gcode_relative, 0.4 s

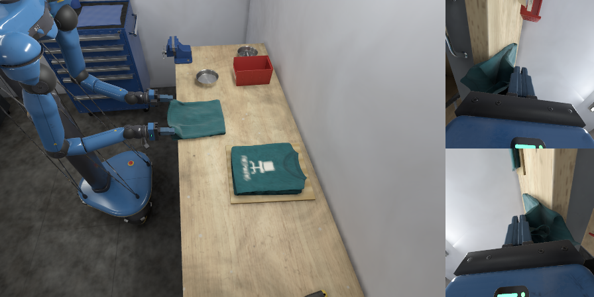R 495 -141 951, 100 -2 -10, -10 0 -100, 3. L 495 114 952, 99 -2 -10, 10 0 99, 3. Base. Camera 603 -1023 1991, 11 57 -81, 99 -15 3

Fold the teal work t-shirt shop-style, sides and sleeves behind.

T1 G91 G1 X31.3 Y-0.8 Z38.3 A-0.1 B5.9 C-0.1 S0.0
T2 G91 G1 X31.3 Y-0.2 Z39.7 A0.3 B5.8 C0.1 S0.0
